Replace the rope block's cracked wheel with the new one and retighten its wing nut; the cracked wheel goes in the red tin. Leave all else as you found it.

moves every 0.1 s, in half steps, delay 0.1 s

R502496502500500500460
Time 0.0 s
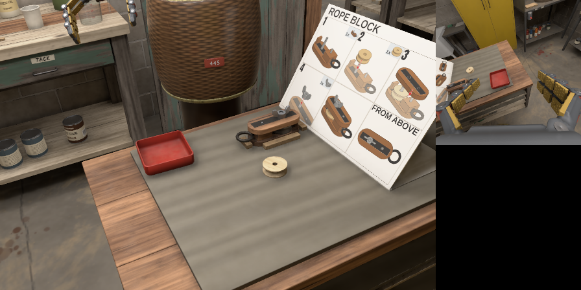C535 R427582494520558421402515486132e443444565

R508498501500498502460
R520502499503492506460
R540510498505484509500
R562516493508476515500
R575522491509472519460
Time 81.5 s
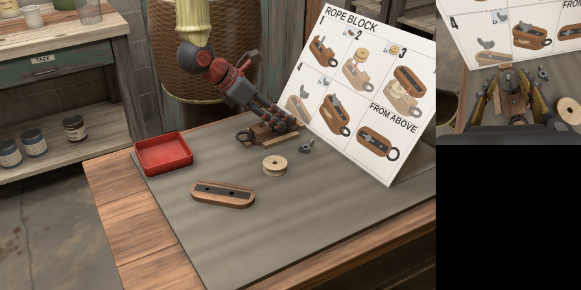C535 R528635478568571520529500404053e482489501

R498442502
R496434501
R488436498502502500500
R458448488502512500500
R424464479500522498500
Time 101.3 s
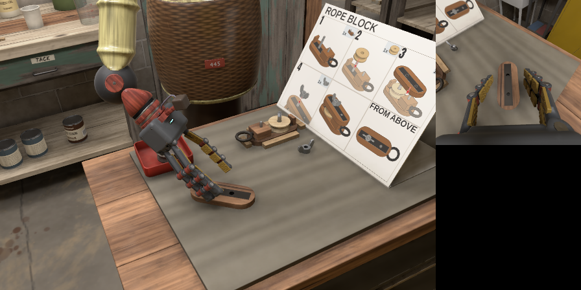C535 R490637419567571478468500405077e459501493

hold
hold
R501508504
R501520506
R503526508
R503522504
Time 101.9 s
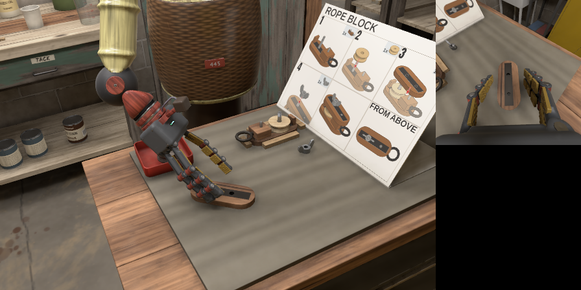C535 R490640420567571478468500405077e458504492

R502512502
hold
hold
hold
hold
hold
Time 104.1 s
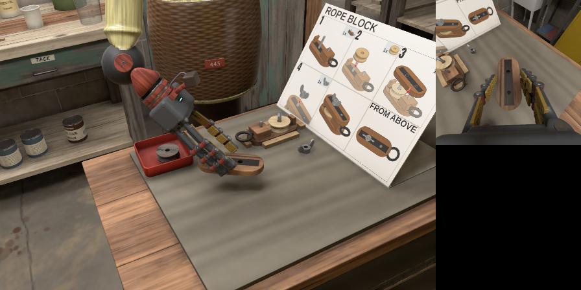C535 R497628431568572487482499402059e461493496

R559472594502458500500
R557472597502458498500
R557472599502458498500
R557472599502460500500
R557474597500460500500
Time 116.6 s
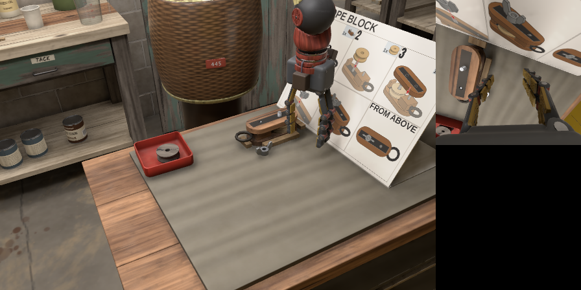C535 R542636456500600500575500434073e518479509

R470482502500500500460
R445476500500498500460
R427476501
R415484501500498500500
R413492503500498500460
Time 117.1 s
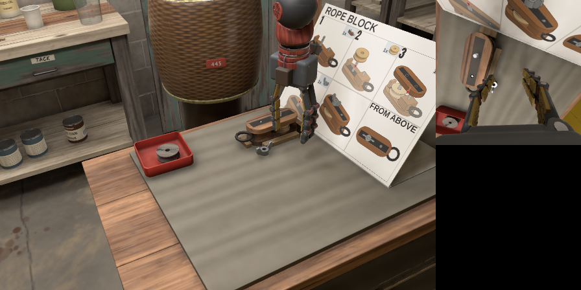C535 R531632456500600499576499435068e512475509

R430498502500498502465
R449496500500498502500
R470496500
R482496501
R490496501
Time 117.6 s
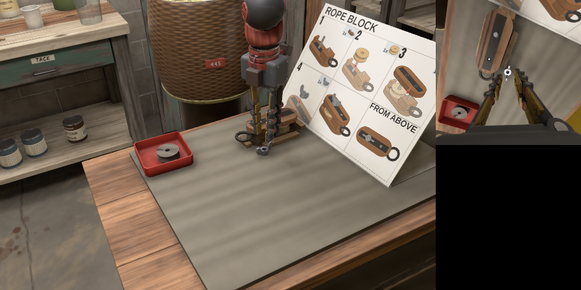C535 R517632456500600500577500436029e503473509

R494496501
hold
R496498503
hold
R496496503
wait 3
R500510502500498500500
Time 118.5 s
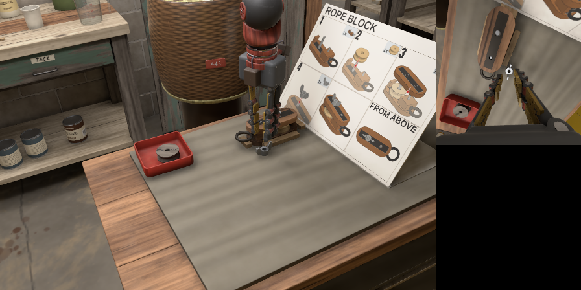C535 R516632456500600500577500436029e503473509

R500522502
R500536502
R500540500500498498500
R499536504
R498524502
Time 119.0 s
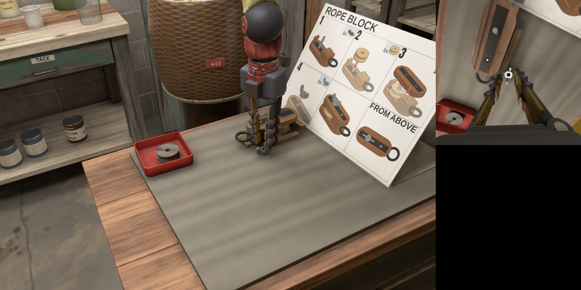C535 R517640456500600500578500437029e504478505

R498516502
R497514505
R496508503
R498502500
R498500500
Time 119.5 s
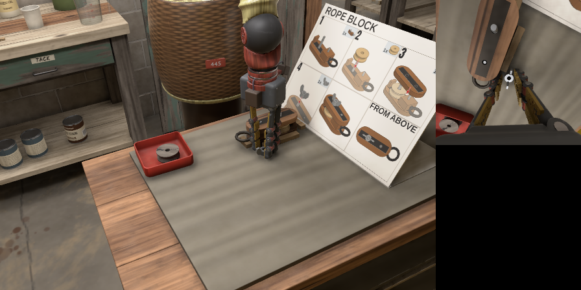C535 R517644456500600500578500437029e504482503

hold
hold
hold
R498496502500500500471
hold
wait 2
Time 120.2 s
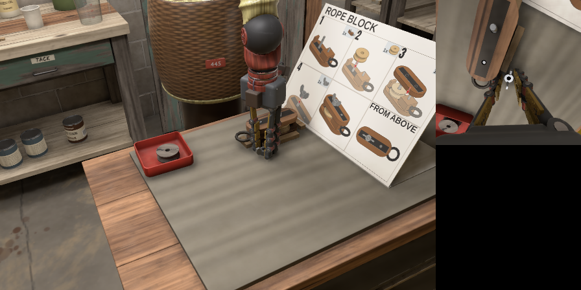C535 R517645456500600500578500437027e504483503

hold
hold
hold
hold
R498494502
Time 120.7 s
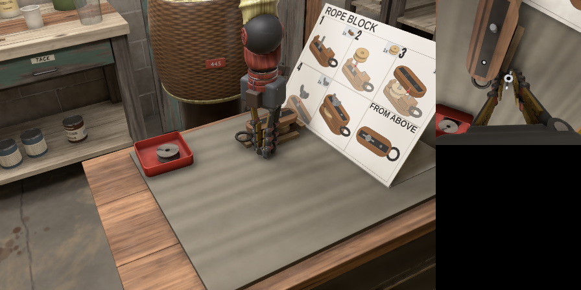C535 R517645456500600500578500437020e504483503

R498480502
R498462500
R498438500
R499420504
R507414521500504500500
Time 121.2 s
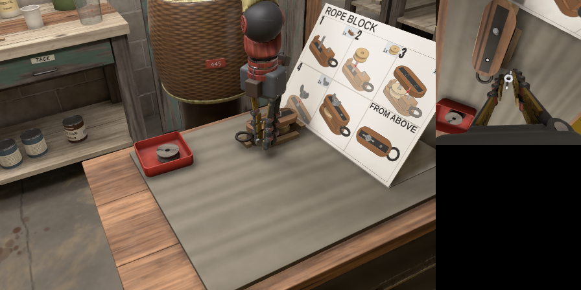C535 R517634456501600500578499437020e503474508

R518424542500506500500
R535452570502510500500
R547480586502512500500
R545500586502512500500
R537504571502510500500
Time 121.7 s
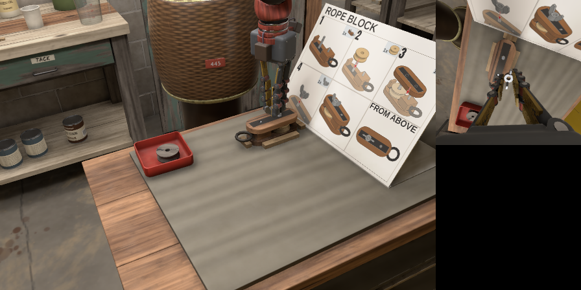C535 R525624471500600499573499432020e506464518

R521510543
R505516521502504500500
R499512506
R498504502
hold
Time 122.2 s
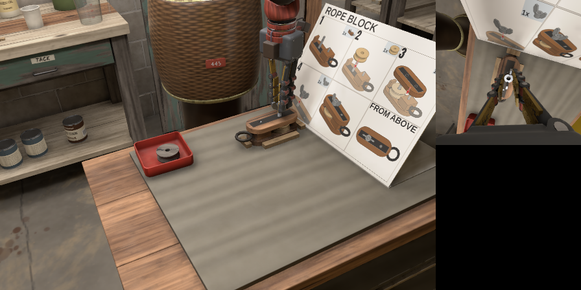C535 R529627478500600500570500429020e511465521

hold
R498496502
hold
hold
hold
R494496503
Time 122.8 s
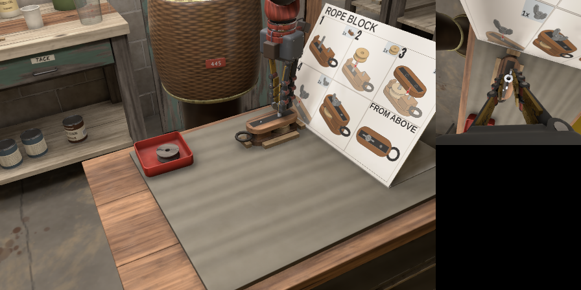C535 R529627478500600500570500429020e511465521

R492498503
R492500503
R496504503
R498506500
R498506502
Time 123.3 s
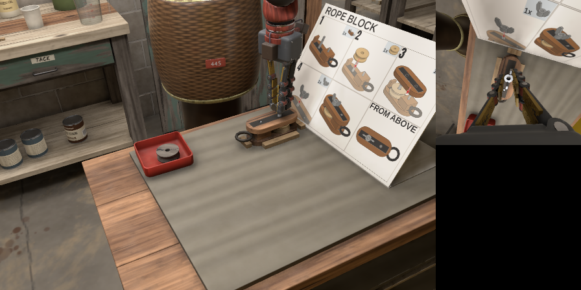C535 R528628479500600500570500429020e510465521

R498504502
R498502502
R498502502
R496502503
R496504501
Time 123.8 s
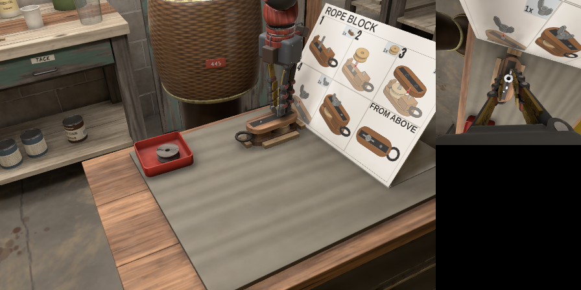C535 R529630479500600500570500429020e511467520

hold
R496500503
hold
hold
R496498501500538500500
R496500501500574498500
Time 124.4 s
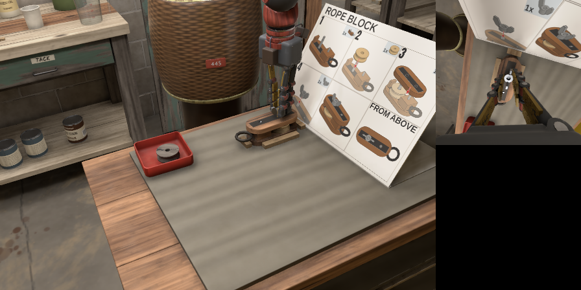C535 R529631479500600500564500423020e511467519

R496500501500594498500
R496500503500596500500
R496500503500598500500
R494498503500598500500
R494498501500598500500
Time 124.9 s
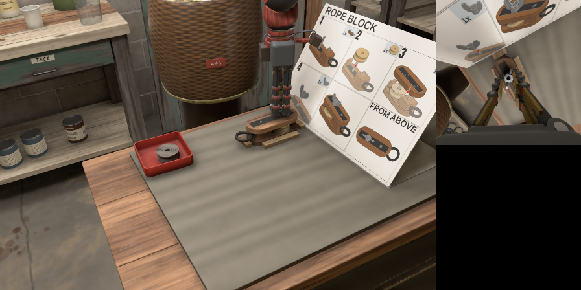C535 R529631479500600500487500401020e511467519

R494500501500598500500
R494500501500598500500
R494500503500592500500
R494500503500560500500
hold
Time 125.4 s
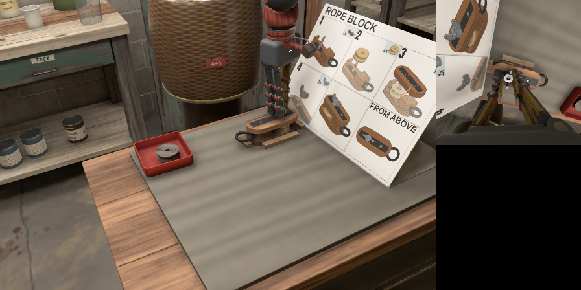C535 R529631479500600500422500437020e511467519

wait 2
R494500503500500500540
R494500503500498500540
R494500503500498500540
R494500501500496500540
R494498501500496500539
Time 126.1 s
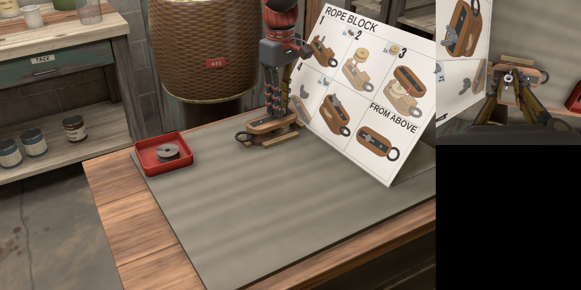C535 R528631479500600500422500437028e511467519

R498496502500488500500
R499496504500452500500
R499496504500412500500
R498496502498388502500
R498496500498384502500
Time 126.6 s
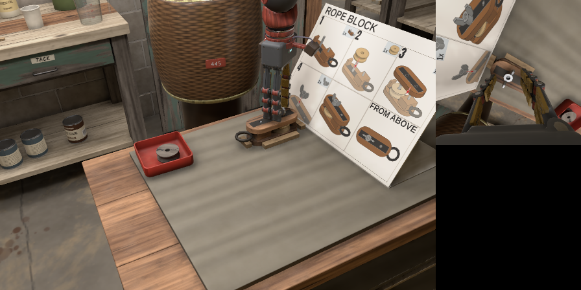C535 R529631479500600500455500411061e511467519

R498498502500384500500
R496498503500384500500
R496496503500384500500
R496496503500384502500
R498496502500384502500
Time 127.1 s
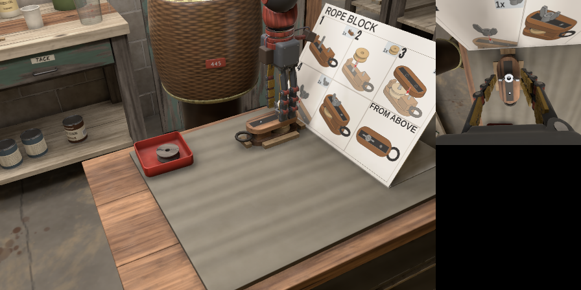C535 R528631479500600500561500421061e511467519

R498498500498384500500
R498496500498386500500
R496498503500386500500
R498496502500384502500
R498498502500384500500
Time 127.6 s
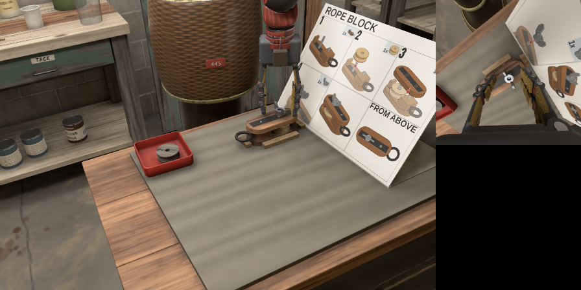C535 R528631479500600500599500510061e511467519

R498496500498384500500
R496498503498384500500
R496496503498384502500
R498496502500386502500
R498496500500386500500
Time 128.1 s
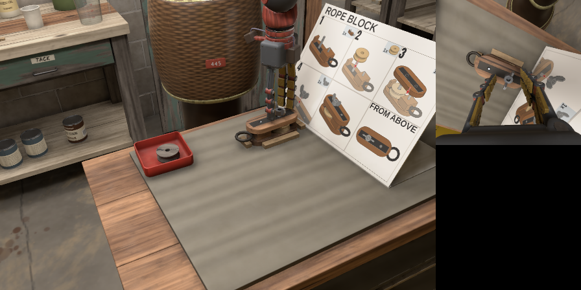C535 R528631479500600500544500590061e511467519

R498498500500384500500
R498498502498384500500
R498496502498384500500
R498496502498384500500
R496496503498384502500
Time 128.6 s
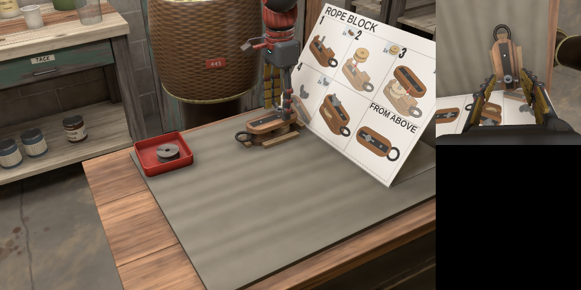C535 R529631479500600500446500584061e511467519

R498496502498384502500
R498496500500384502500
R498498500500386500500
R496498501500392500500
R496498503500430500500
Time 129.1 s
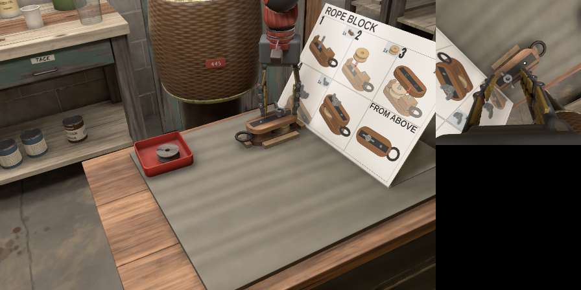C535 R529631478500600500400500509061e511467519

R498496502500472500500
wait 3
R498496502500500500460
R496496503500500500460
R496496503500500500460
hold
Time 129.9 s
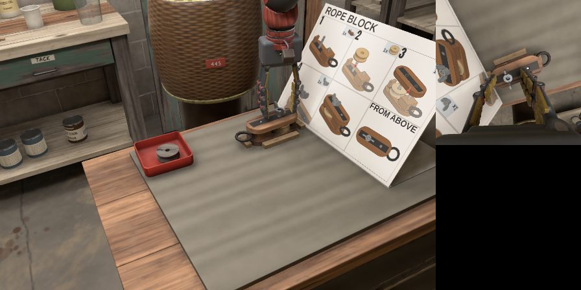C535 R529631479500600500401500488061e511467519

hold
R498498500500500500460
R498498500500500500460
R498496502500500500460
R498496502498500498465
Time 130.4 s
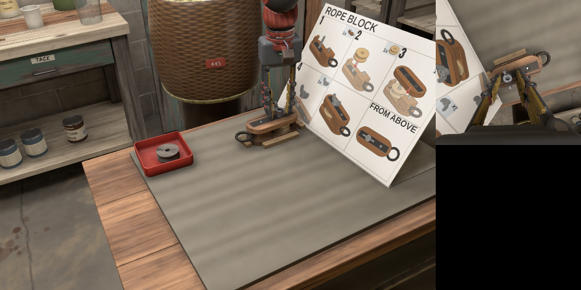C535 R528631479500600500401500488030e511467519

hold
R494498501500500500500
hold
R494496501500524500500
R494498501500568500500
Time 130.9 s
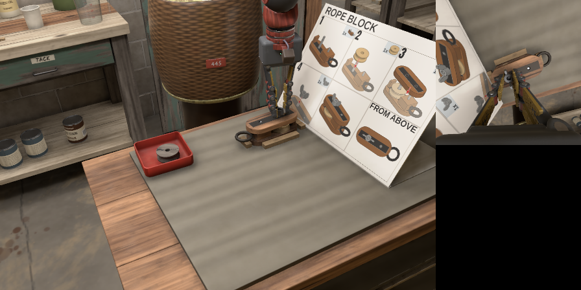C535 R529631479500600500401500489020e511467519

R494498501500602500500
R496498501500616500500
R494498501500618500500
R494498501500618500500
R494498503500618500500
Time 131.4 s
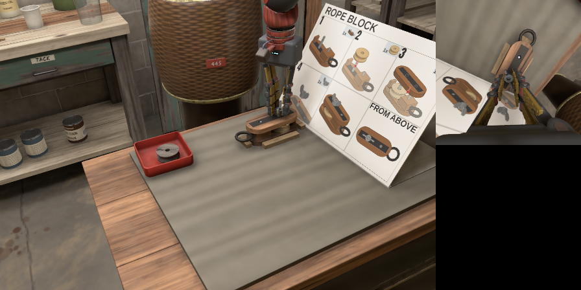C535 R529631479500600500422500563020e511467519

R494498503500618500500
R494498503500618498500
R494498503500618498500
R494498503500618500500
R496498503502620500500
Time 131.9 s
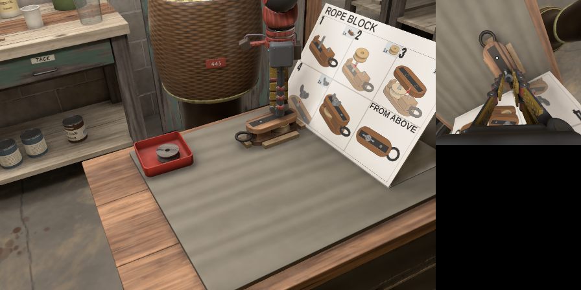C535 R529631479501600500513500599020e511467519

R496498503502620500500
R496498503500618498500
R496498503500616498500
R496496503500618500500
R496496503502618500500
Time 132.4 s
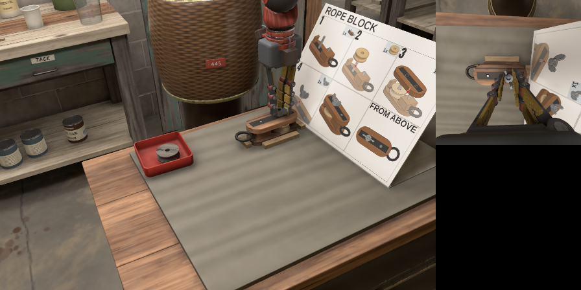C535 R529631479500600500595500530020e511467519

R496496503502618498500
R496496503500618498500
R496496503500616500500
R498498502500616500500
R498496500500618500500
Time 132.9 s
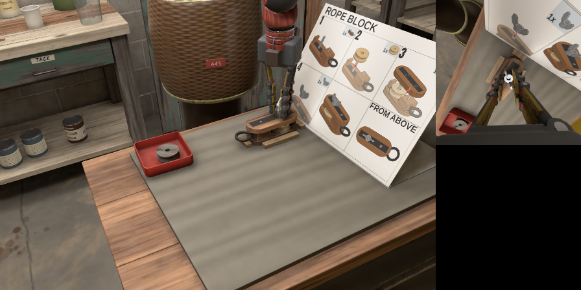C535 R529631479500600500581500442020e511467519

R496496501500618498500
R496496501500618498500
R496496503500616498500
R496498503500616500500
R496498501500616500500
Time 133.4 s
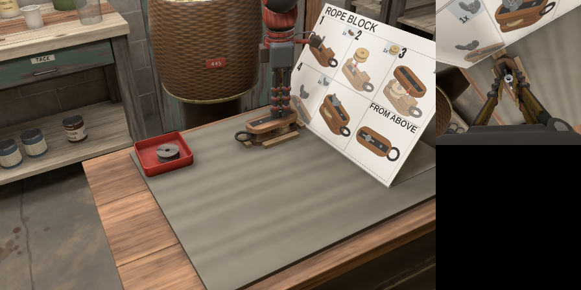C535 R529631479501600500492500400020e511468519

R496498501500618500500
R496498501500594500500
R496496501498550500500
hold
hold
